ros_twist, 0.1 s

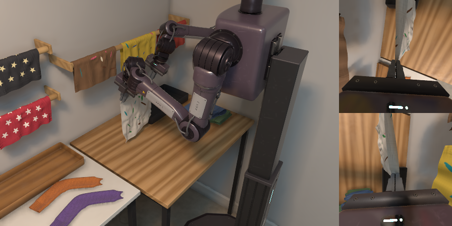R 537 -91 1098, 39 11 -91, 92 4 40, 1. L 528 125 1097, 41 -7 -91, -91 -4 -40, 2. Base. Camera -287 1061 1822, 44 -72 -54, -84 -53 3

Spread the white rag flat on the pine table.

right_twist: {linear: {x: 0.000, y: 0.000, z: 0.000}, angular: {x: 0.00, y: 0.00, z: 0.00}}
right_gripper: {position: 0.000}
left_twist: {linear: {x: 0.000, y: 0.000, z: 0.000}, angular: {x: 0.00, y: 0.00, z: 0.00}}
left_gripper: {position: 0.000}
cmd_vel: {linear: {x: 0.000, y: 0.000}, angular: {z: 0.00}}
